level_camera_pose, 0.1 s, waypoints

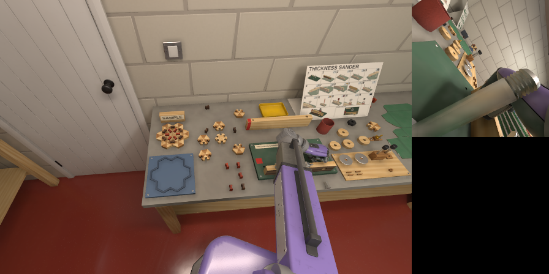R 541 784 448, 44 82 -36, 89 -46 4, 0, tips 16 35 121, 16 64 122, 7 32 72, -8 29 65, -17 31 57. Base. Camera 831, 0 80 60, 100 0 0
R635696362544582464589454504000t500500500i500500500m500500500r500500500l500500500 B500500500

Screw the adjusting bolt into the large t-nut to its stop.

R636696362519590462598481504000t500499500i500501501m500499501l501500500
